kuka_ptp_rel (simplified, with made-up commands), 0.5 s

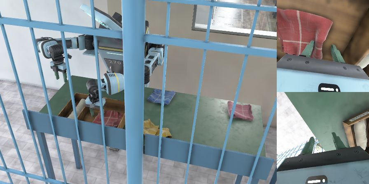R joints 127 61 -77 114 100 -105 -110, 454 -301 139, 0 1 -100, 25 97 1, 58. L joints 121 2 -91 57 89 -91 55, 606 5 21, 0 5 -100, 0 -100 -5, 56. Torso joints 344. Base. Camera 1873 617 1170, -79 -22 -58, -27 96 0

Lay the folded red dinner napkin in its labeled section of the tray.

R: PTP_REL {A1 0.01, A2 -0.03, A3 0.00, A4 0.02, A5 0.01, A6 -0.01, A7 0.05}
L: PTP_REL {A1 1.65, A2 1.91, A3 2.34, A4 1.89, A5 1.05, A6 -1.30, A7 -0.02}
L: GRIP(37.9)
